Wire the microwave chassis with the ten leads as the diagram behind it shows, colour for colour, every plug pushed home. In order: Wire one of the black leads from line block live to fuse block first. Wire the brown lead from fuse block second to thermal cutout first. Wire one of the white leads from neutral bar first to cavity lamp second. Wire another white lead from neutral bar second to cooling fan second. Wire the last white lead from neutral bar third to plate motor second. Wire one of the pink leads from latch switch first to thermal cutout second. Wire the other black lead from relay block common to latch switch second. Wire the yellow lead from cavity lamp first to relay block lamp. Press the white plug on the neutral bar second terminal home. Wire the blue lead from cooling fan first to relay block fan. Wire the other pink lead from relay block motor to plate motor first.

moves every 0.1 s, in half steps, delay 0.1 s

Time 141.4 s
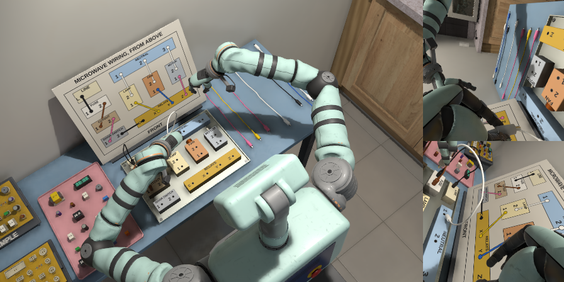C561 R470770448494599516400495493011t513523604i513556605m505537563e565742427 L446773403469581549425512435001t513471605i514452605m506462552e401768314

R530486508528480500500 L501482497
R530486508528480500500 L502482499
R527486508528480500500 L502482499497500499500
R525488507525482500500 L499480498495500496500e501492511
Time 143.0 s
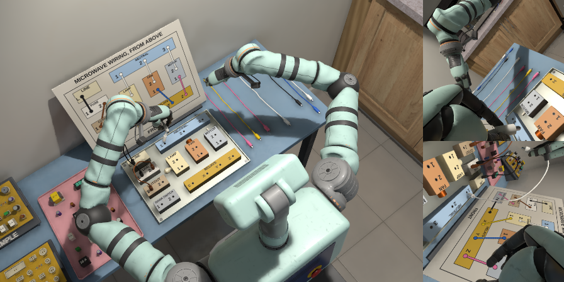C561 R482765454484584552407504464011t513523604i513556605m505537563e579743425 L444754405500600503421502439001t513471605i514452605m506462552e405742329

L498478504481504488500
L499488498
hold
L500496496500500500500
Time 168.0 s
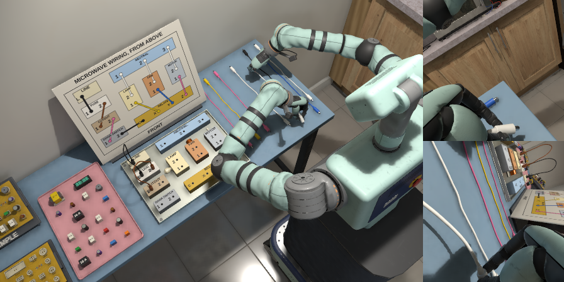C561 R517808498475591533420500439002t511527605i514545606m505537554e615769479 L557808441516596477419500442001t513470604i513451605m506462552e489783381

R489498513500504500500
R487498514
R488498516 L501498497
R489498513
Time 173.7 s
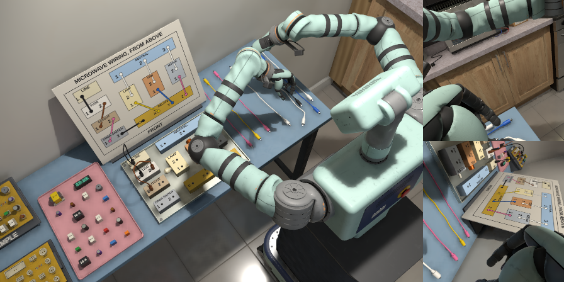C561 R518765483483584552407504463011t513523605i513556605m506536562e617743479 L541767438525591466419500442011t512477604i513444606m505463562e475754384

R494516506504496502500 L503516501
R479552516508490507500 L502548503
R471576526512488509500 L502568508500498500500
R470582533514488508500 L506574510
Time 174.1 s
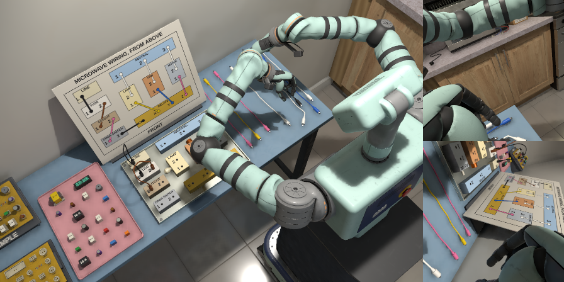C561 R516771486479582553408503460011t513523605i513556605m506536562e617748479 L542772439525591466419500442011t512477604i513444606m505463562e476758384

R470584533515486510500 L508574509500498500500
R471584530513484511500 L507574508
R473580529513486511500 L505574509501498502500
R472576527513488511500 L505570509
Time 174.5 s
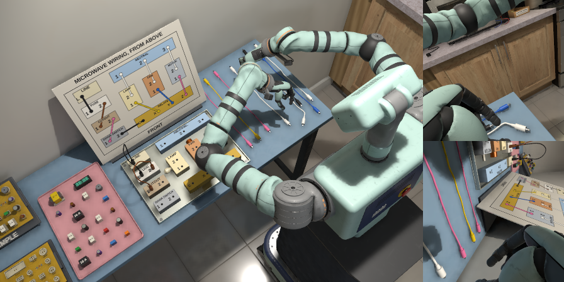C561 R509790494468575558413501451011t513523605i513556605m506536562e615762477 L543790442525590466420500441011t512477604i513444606m505463562e479769383

R475572525512488509500 L506566506500498500500
R479566523511490507500 L506558503
R482556522508492507500 L505552502
R485548518507494505500 L504546500501498502500
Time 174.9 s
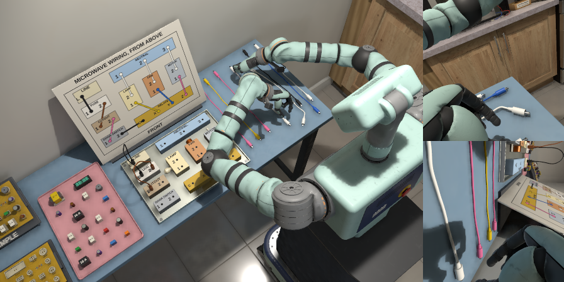C561 R503806500458568561417500444011t513523605i513556605m506536562e610771473 L544805444526590466420500440011t512477604i513444606m505463562e483777382

R487538514 L505540497
R492528509 L505532493
R496516505501500502500 L503520494
R497504499 L502506496
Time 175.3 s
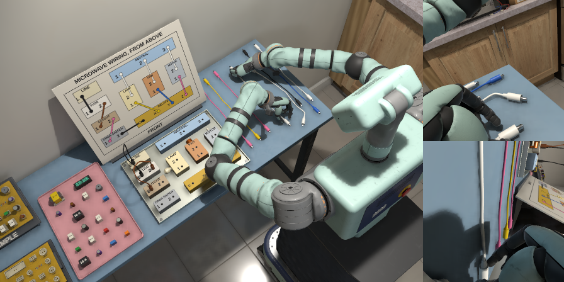C561 R500815504455565562419500441011t513523605i513556605m506536562e606775470 L545815444526590466421499439011t512477604i513444606m505463562e485783380

hold
hold
hold
R501500497 Li499499500
R500500496t501503500i500499501
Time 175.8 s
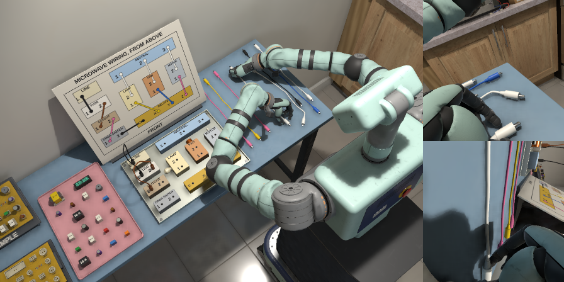C561 R499816504455564562419499441011t512522605i513556605m506536562e605775469 L545816444525591466421499439011t513477604i513444605m505463562e485783380

Rt501505500i500496501
Rt501506500i500496500
Rt501505500i501494500
Rt501505500i501493500 Lt500500501
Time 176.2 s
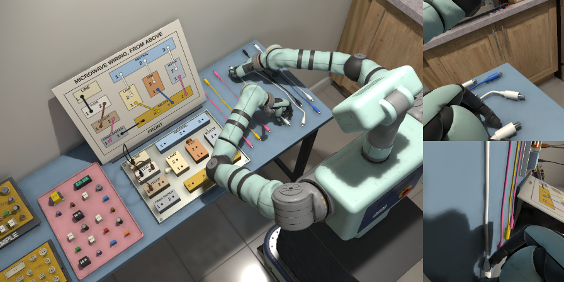C561 R499816504454564562419499441006t512527605i513553606m506536562e605775469 L545816443525591466421500439011t513477604i513444605m505463562e485783380

Rt501505500
Rt500505500i501491499
Rt501504499i502492498 Lt500501500
Rt501509496i502486495m500500498
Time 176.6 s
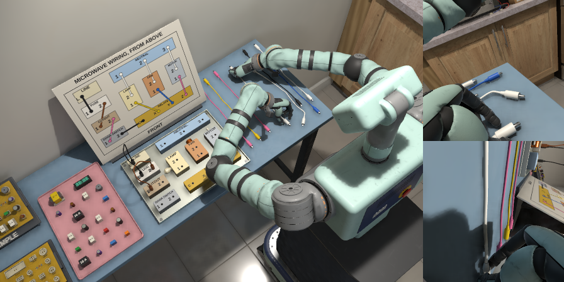C561 R499816504454564562419499441001t512530605i513551607m506536562e605775469 L545816444525591466421499439010t513477605i512444605m505463562e485783380

Rt502515494i503481492m500500497
Rt502516494i504481492 Lt500502500
Ri504481492m500500497
Rt502516494
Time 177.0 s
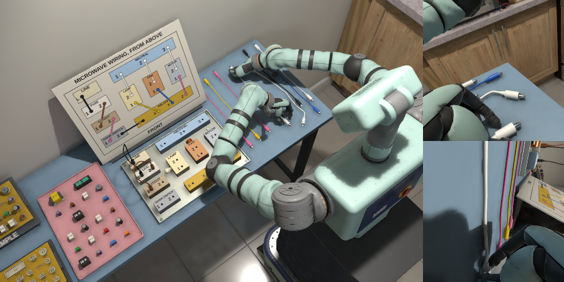C561 R498815504454564562419499441000t512531604i517549606m506536559e605775469 L545816444525591466421500439011t513477605i512444605m505463562e485783380

Rm500500497
Li501500500
R507512501 L501500502500500500500
R509494500t507514495i496486494m500500498 Lt499501500
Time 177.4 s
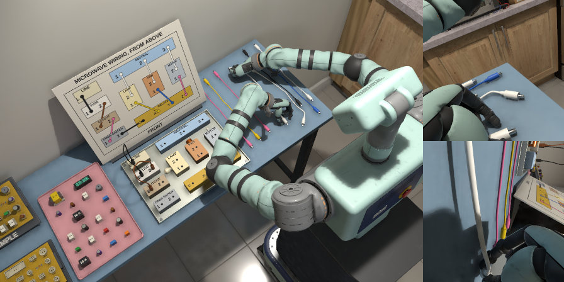C561 R498814504454564562419498441000t506532603i521545605m506537556e605775469 L545816443526591466421500439011t513478605i513444605m505463562e485783380

R511470496 L502498499
R511436491501498497500 L501494497t498500500i499500500
R515414482t507508498i493492496m500501498 L500492496
R520406475500498500500t508507498i493491496 L502492495
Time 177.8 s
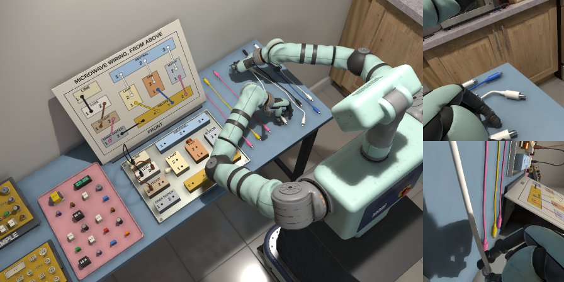C561 R500806503455564562419500441000t505536602i523543605m506537554e608772472 L545815444525591466421499439012t513479605i513444605m505463562e485783380

R520402470t509508498i495488495 L502492495t500499500e505504502
R525404467500498500500t510512496i499483492 L501492497500502500500
R528406464t509513496
R532410459i499484493
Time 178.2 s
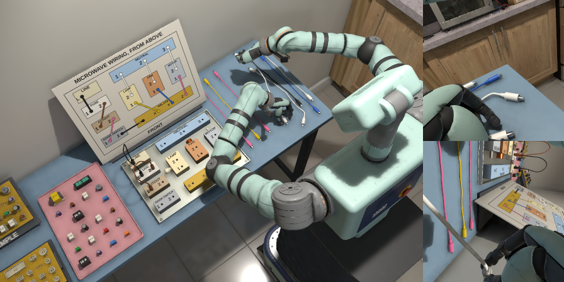C561 R505785497454564561420500440000t505533603i518546606m506538553e614763476 L545814443525591466420500440011t512478605i513444605m505463562e485783379

R533412454t508513496 L501498497
R534418451
R536426450
R533442456
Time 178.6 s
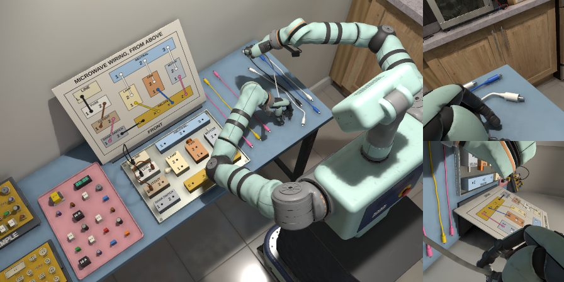C561 R512767487453564561420500440000t505539601i523542604m506538553e621753479 L545814443525591466420500440011t512478605i513444605m505463562e485783380

R528460464
R517478477
R506492490t509504499i493491496
Rt508501501i492495498
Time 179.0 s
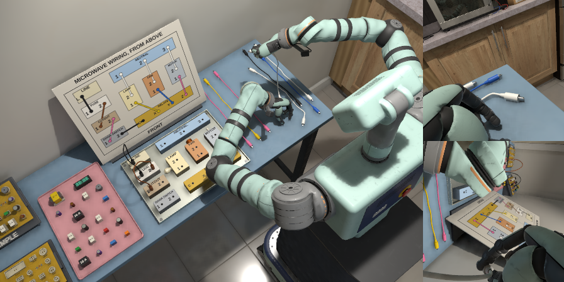C561 R517760480454564561420500440000t505540600i523542605m506538553e625748480 L545814443525591466420500440011t512478605i513444605m505463562e485783380

R501496497t509498502i493496498
R501496497i497492497 L501496497
R487516514i500491497 L501482497
R469542538t508509498i501491497m500500501 L501462497
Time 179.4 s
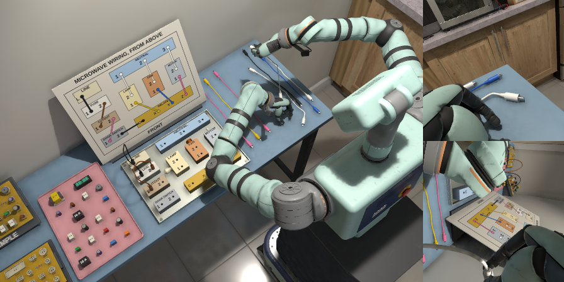C561 R517761481454564561420500440000t506530604i514547606m506538553e625747480 L545814443525591466420500440011t512478605i513444605m505463562e485783380

R463562548t504512497i502489497 L501462497
R464570546t501514496i502488496 L499476498
R468574541t501515495i502486495m500500499 L501486497
R471576537t502516494i502484493 L501488497
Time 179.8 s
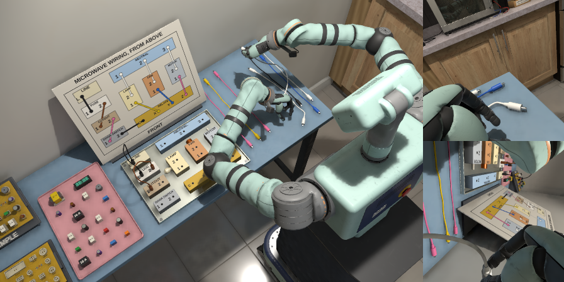C561 R509775492454565561420500439000t506530604i514547606m506538554e619755479 L545808443525591466420500440011t512478605i513444605m505463562e484780381

R475578533t504517494i502483493
R477580529
R481582522t508517494
R483580519t512512496
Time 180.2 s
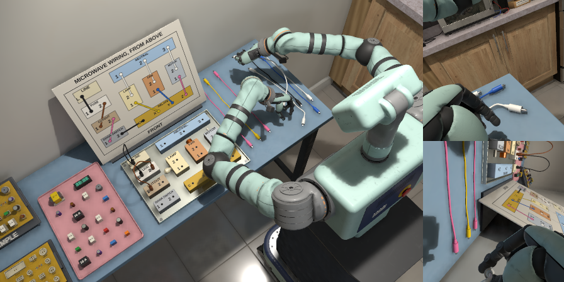C561 R503793499454565561420500439000t502538601i520539604m506537553e613764476 L545807443525591466420500440011t512478605i513444605m505463562e483779381

R487576517t512508498
R491574512
R495562507
R498548504t511506499i496492496
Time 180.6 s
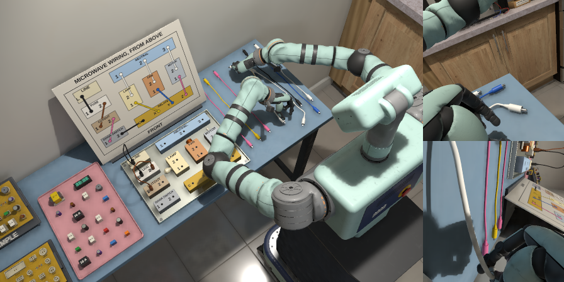C561 R500810503454564561420500440000t503541600i521539604m506538553e608772471 L545807443525591466420500440011t512478605i513444605m505463562e483779381

R499526498t510502500i495494496m500500501
Rt508493503i494503500m500499504
Rt507485504i495514502m500499508
R500500500t509486504i498516502m500500507
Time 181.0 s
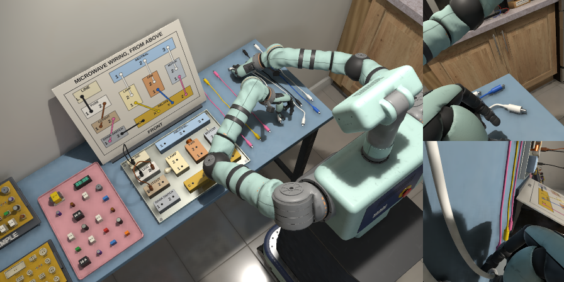C561 R499815504454564561420500440000t501534602i516542604m506537555e606775469 L545807443525591466420500440011t512478605i513444605m505463562e483779381

Rt509489502i497517501m500500505
Rt505494501i497514501m500500503
Ri497510500
Ri499502500
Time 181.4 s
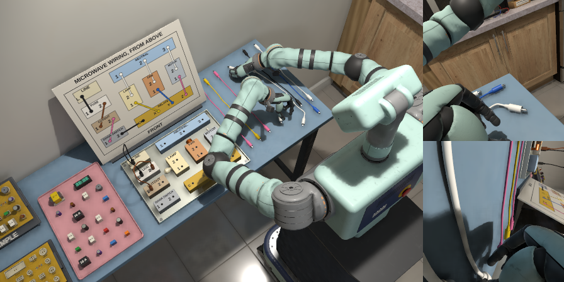C561 R499816504454564561420500440012t512523605i512559605m506536562e606775469 L545807443525591466420500440011t512478605i513444605m505463562e483779381

R502496496i500497500
Ri501495500
hold
hold
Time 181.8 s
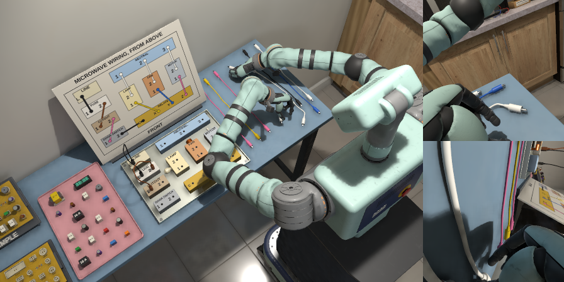C561 R499816504454564561420500440012t512522605i512558605m506536562e606775469 L545807443525591466420500440011t512478605i513444605m505463562e483779381

hold
R506476490 L498474501
R512454484499502498500 L497452502
R518438478496504498500 L497442499
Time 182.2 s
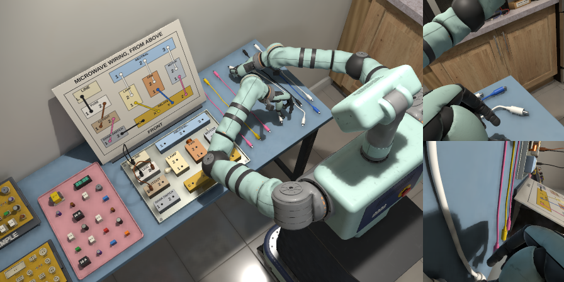C561 R500813503454564561420500440012t512522605i513557605m506536562e607775470 L545803444525591466420500440011t512478605i513444605m505463562e483778381

R522428474493508495500 L498440497
R526424469492510493500 L498440492
R530422467489512493500e521454520 L497438490500502500500
R531414466488514491500 L496438489
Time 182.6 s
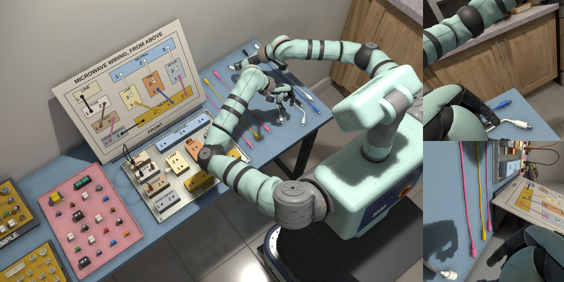C561 R505798497461569560416500445012t513522605i513556605m506536562e613768474 L544791443525591466420500440011t512478605i513444605m505463562e480770383

R534410462485516490500 L496436489499502498500
R536410461484516488500 L495436487
R536408461484516488500 L497436486500502500500
R536408461484516488500 L498436485500504500500
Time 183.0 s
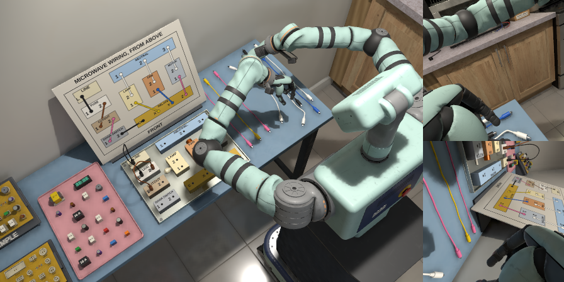C561 R513779490473578557410501456012t513522605i513556605m506536562e617756478 L543777441525591466419500441011t512478605i513444605m505463562e477761384

R532414463486516487500 L497440486
R521446477 L498462492
R506478490496502498500 L500486496
hold
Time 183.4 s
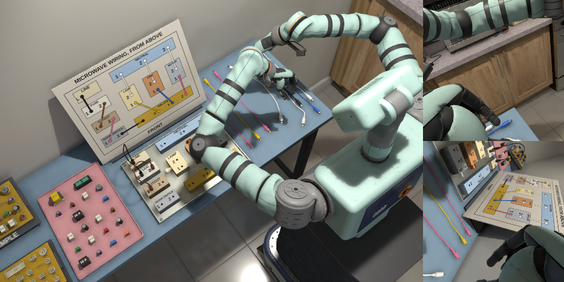C561 R519765484483583553407504464012t513522605i513556605m506536562e618743480 L542767439524591466419500442011t512478605i513444605m505463562e476754384

L500498500
hold
R502496496
L503510498504506502500
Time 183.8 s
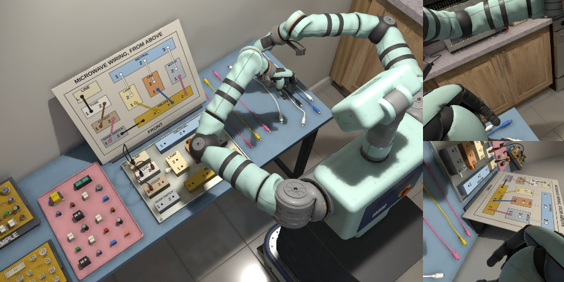C561 R519765484483584552407504464012t513522605i513556605m506536562e618743479 L542767439524591465419500442011t512478605i513444605m505463562e476754384

L505534502509518504500
L506548503514526504500
L507552505515528506500e524542514
L506552503515528506500
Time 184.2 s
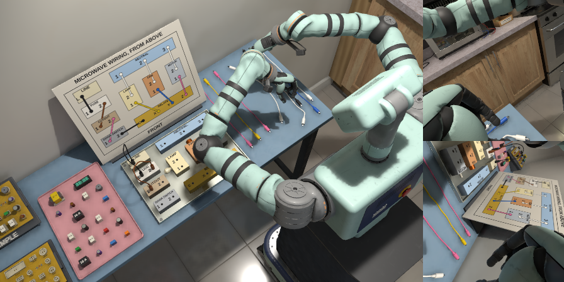C561 R519765484483584552407504464012t513522605i513556605m506536562e618743479 L543776440517594469411502455011t512478605i513444605m505463562e478758385

L508552502515528506500
L506554503513528507500
L504554507512524505500
L500556509512522505500
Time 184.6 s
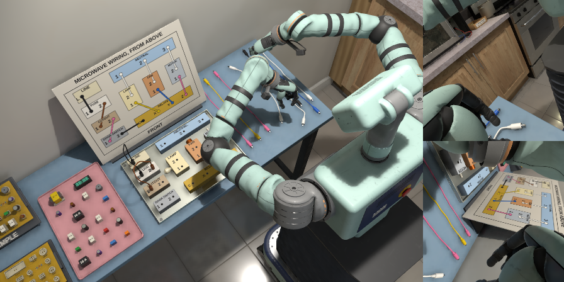C561 R519765484483584552407504464012t513522605i513556605m506536562e618743479 L544788441508597476403502475011t512478605i513444605m505463562e483766388

L499558510510520506500
L494562515509516504500
L487566521505510502500
L485552518
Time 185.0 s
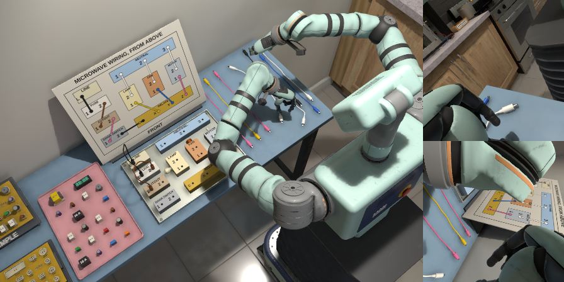C561 R519765484483584552407504464012t513522605i513556605m506536562e618743479 L542803445502598482401500489011t512478605i513444605m505463562e488773389

L492524507
hold
hold
hold
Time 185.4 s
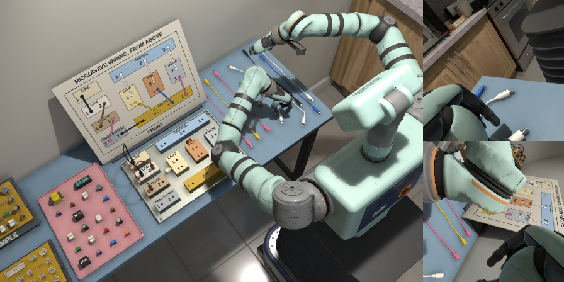C561 R519765484483584552407504464012t513522605i513556605m506536562e618743479 L541808447502598482401500489011t512478605i513444605m505463562e490776389

hold
L500496500
hold
L499496498
hold
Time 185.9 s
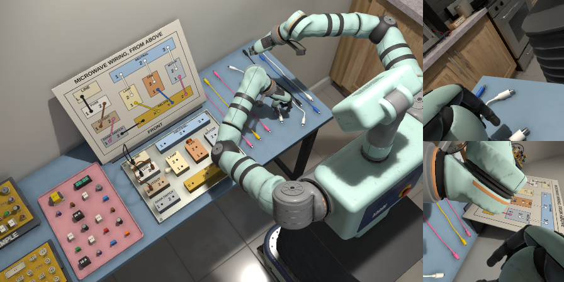C561 R519765484483584552407504464012t513522605i513556605m506536562e618743479 L541808447502598482401500489011t512478605i513444605m505463562e490776389

hold
hold
L501516497
L501534497
L501534497
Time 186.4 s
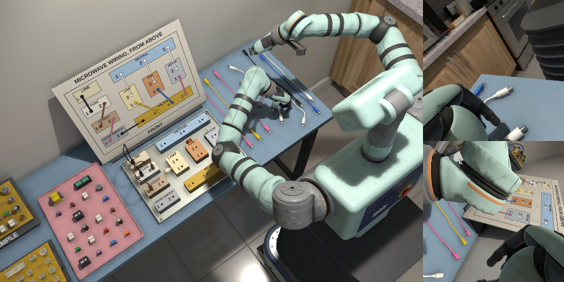C561 R519765484483584552407504464012t513522605i513556605m506536562e618743479 L541811447502598482401500489011t512478605i513444605m505463562e490777389

L499526498
L500512496
hold
hold
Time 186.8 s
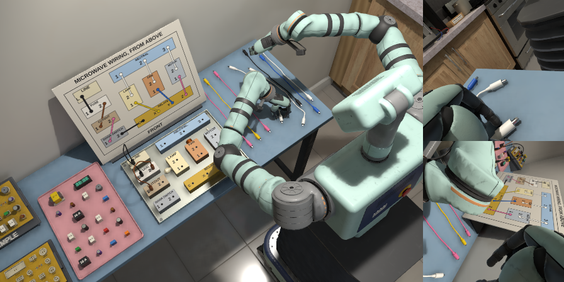C561 R519765484483584552407504464012t513522605i513556605m506536562e618743479 L541816447502598482401500489011t512477604i513444605m505463562e492780388

Lt501500500
Lt501497500i500503500
Lt501495500i501505500
Li500505500
Lt500495500i500506500
Lt500495500i500505500
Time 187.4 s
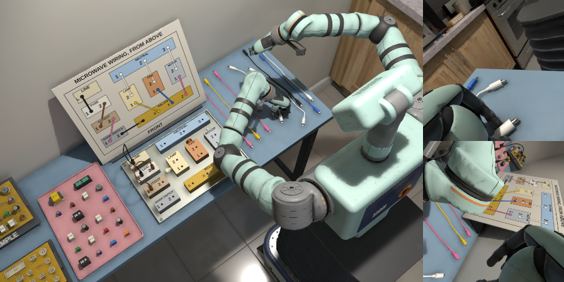C561 R519765484483584552407504464012t513522605i513556605m506536562e618743479 L541816447502598482401500489006t513474605i513448605m505463562e492780388

Lt500495500i501506500
Lt500498499i500503499
Lt500494498i501506498m500500499
Lt501490496i502510496m500500497
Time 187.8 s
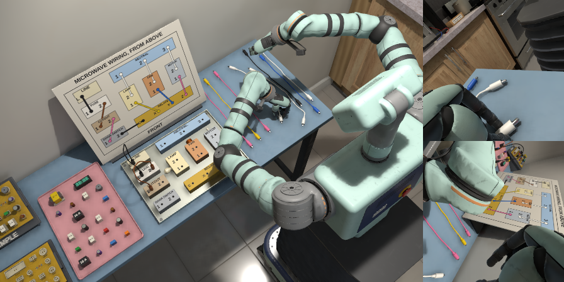C561 R519765484483584552407504464012t513522605i513556605m506536562e618743479 L541815447502598482401500489002t513472605i513451606m505463562e491780388

Lt501488496i502511496
Lt501488496i502511496m500500497
Lm500500497
hold
Lt501490497i501509496m500500497
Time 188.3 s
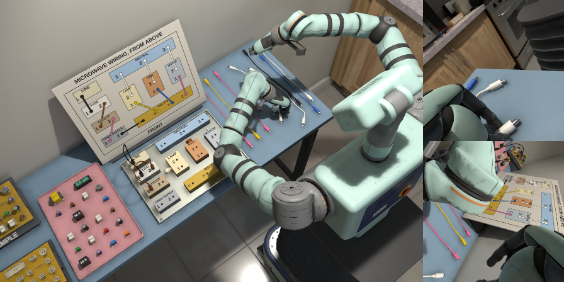C561 R519765484483584552407504464012t513522605i513556605m506536562e618743479 L541816447502598482401500489001t513471604i514452605m505463558e492780388

Lt500494498i500506498
Lt500495499i500505499m500500498
L501488497
L501478497
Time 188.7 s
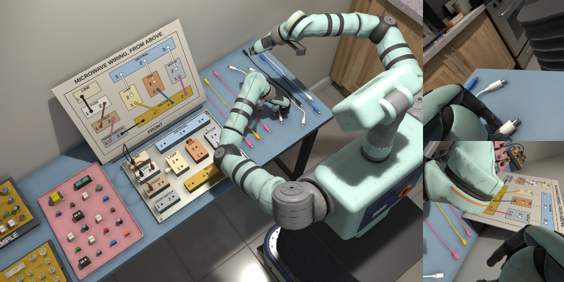C561 R519765484483584552407504464012t513522605i513556605m506536562e618743479 L541815447502598482401500489002t513472604i513451606m505463556e492780388

L499472498i501506498e498494505
L499474498
L502484499
L501492497
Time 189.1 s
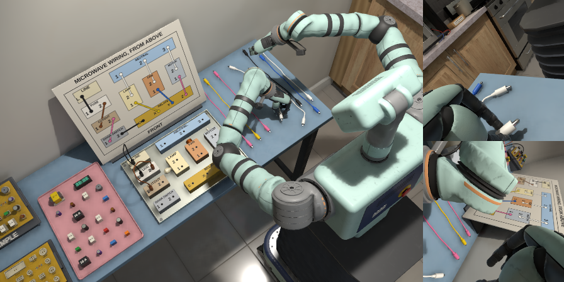C561 R519765484483584552407504464012t513522605i513556605m506536562e618743480 L541811447502598482401500489002t513472605i513452606m505463555e491779388

hold
hold
R503522510498486501500t500502500i500498500
R507548521497474499500t500504499i500497499
R510558529497470499500t500501500i500499500
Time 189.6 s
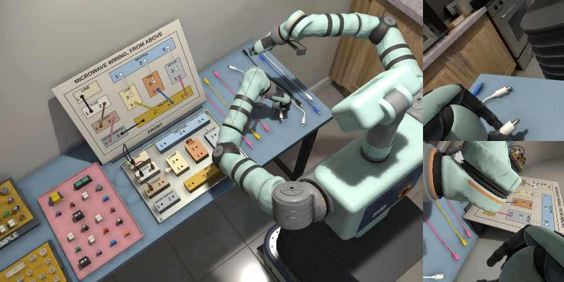C561 R519767485480584551409503459011t513523605i513556605m506536562e619745480 L541810447502598482401500489002t513472605i513452606m505463555e491779388

R509558527496468500500t500505499i500496499
R508556526496468500500t500499500i500500501
R508556526497468499500t500504499i500497499
R505558525498470501500t500498501i500501501 Lt502493498i501505498m500500501
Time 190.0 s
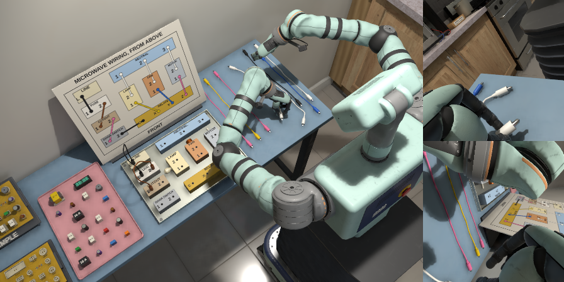C561 R521781491470586542421502439006t513526604i513553605m506536562e622755479 L541810447502598482401500489002t513472605i513452606m505463555e491779388

R501560527498474501500i500501500
R500560528497476499500
R497560527497478499500t500499500
R491566528500486500500
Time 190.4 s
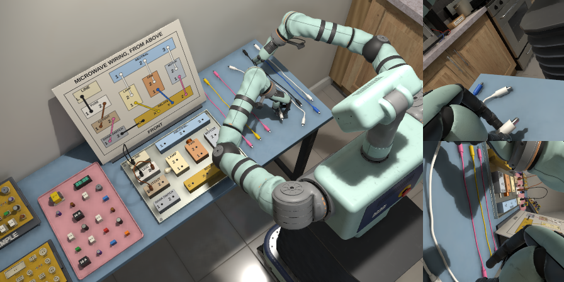C561 R521795497462587532436500423008t513524605i513554605m506536562e618764477 L541810447502598482401500489002t514472605i513452605m505463556e491779388

R485564527
R491538512 Lt500494498
R498510501502500499500
hold
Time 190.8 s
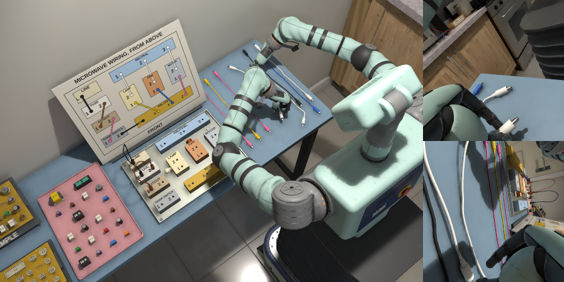C561 R519808503459587529441499419009t513524605i513554605m506537562e611769474 L541810447502598482401500489002t514472605i513452605m505463556e491779388

hold
hold
hold
R499496498
R497496499
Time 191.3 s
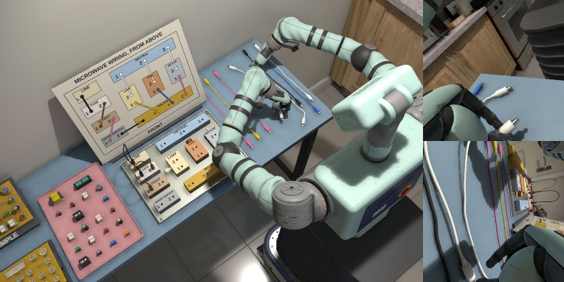C561 R519808503460587529441500419009t513524605i513554605m506537562e611769474 L541810447502598482401500489002t513472604i513452605m505463556e491779388

hold
hold
hold
R502516496
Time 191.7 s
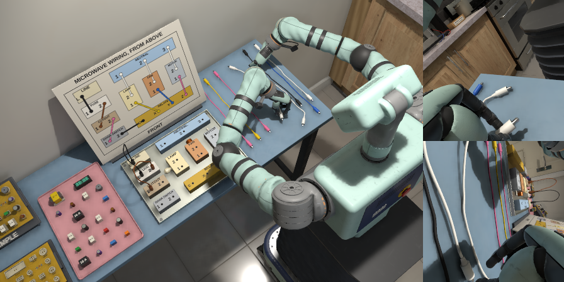C561 R518808503460587529441500419009t513524605i513554605m506537562e610769473 L541810447502598482401500489002t513472604i513452605m505463556e491779388

R505534497
R503534498
R501524497501498502500
R502510496
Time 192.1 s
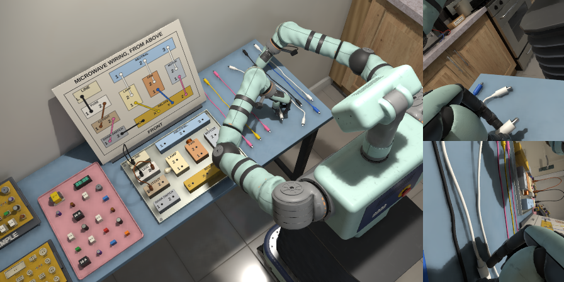C561 R518815503459587529441499419009t513524605i513554605m506537562e609772472 L541810447502598482401500489002t513472604i513452605m505463556e491779388

R502502496
R501502497
hold
Rt502503500i500499501
Rt501505500i500497501
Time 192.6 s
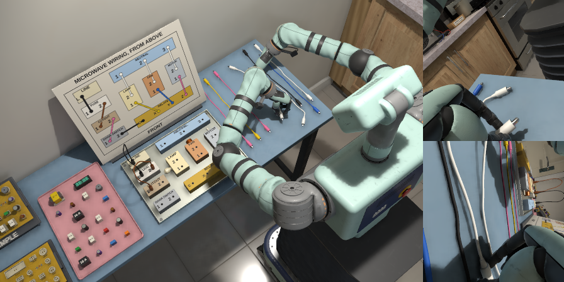C561 R519815503459586529442499419008t511524604i513554605m506537562e609773472 L541810447502598482401500489002t513472604i513452605m505463556e491779388

Ri500496500
Rt501505500i501494500
Rt501505500i501493500
Ri501493500
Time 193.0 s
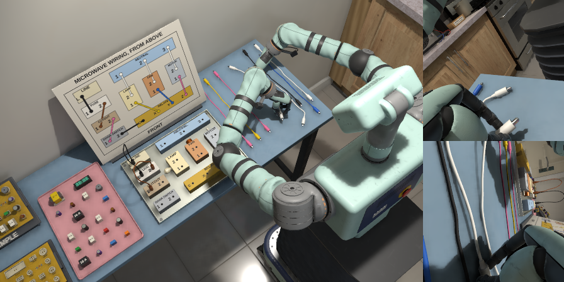C561 R518815503458586529442499419003t512529605i513552606m506537562e609773472 L541810447502598482401500489002t513472604i513452605m505463556e491779388

Rt501503499i501495498
Rt501507497i502491496m500500498
Rt501511496i502487495m500500497
Ri502487495
